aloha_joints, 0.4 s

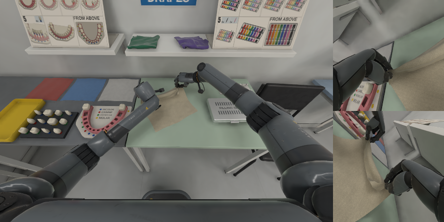R joints 57 33 -48 56 104 -41 -71, 751 -83 885, 35 22 -91, 27 91 33, 0, tips 17 43 121, 24 56 124, 6 55 123, -14 43 57. L joints 31 21 -40 87 -7 -82 73, 653 142 869, 12 6 -99, -88 -46 -14, 0, tips 17 -42 121, 24 -58 124, 6 -57 123, -14 -43 57. Torso joints 673. Base. Head 0 52. Camera 125 0 1420, 61 0 -79, 0 -100 0
[0.534, 0.361, -0.696, 1.526, -0.124, -1.438, 1.275, 0.00, 0.017, -0.042, 0.121, 0.024, -0.058, 0.124, 0.006, -0.057, 0.123, -0.014, -0.043, 0.057, 0.990, 0.568, -0.837, 0.976, 1.817, -0.721, -1.233, 0.00, 0.017, 0.043, 0.121, 0.024, 0.056, 0.124, 0.006, 0.055, 0.123, -0.014, 0.043, 0.057, 0.673, 0.000, 0.000, 0.000, 0.001, 0.909]

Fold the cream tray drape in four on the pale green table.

[0.519, 0.360, -0.704, 1.580, -0.101, -1.499, 1.282, 0.00, 0.019, -0.052, 0.117, 0.024, -0.050, 0.122, 0.006, -0.052, 0.121, -0.013, -0.042, 0.057, 0.985, 0.617, -0.878, 1.045, 1.788, -0.747, -1.148, 0.00, 0.018, 0.053, 0.117, 0.023, 0.050, 0.122, 0.006, 0.050, 0.121, -0.013, 0.043, 0.057, 0.673, 0.000, 0.000, 0.000, 0.001, 0.909]
